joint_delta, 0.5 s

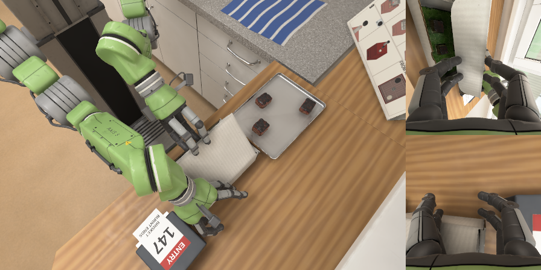R joints -8 28 33 49 159 95 -114, 741 -76 55, 49 19 -85, 11 -98 -16, 79, tips 18 -79 145, 18 16 147, -18 16 147, -18 -72 147. L joints -33 -1 44 91 119 110 -12, 593 -9 152, 76 2 -66, 65 1 76, 40, tips 18 27 146, 18 -29 147, -18 -28 147, -18 27 147. Torso joints 720. Base. Camera 771 -126 652, -33 26 -91, 69 72 -4

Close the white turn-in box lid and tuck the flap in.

R500500500500500500499501t500500500i500500500m500500500r500496498 L527537500423521580458487t500495499i500509497m500509498r500491498 B500500500
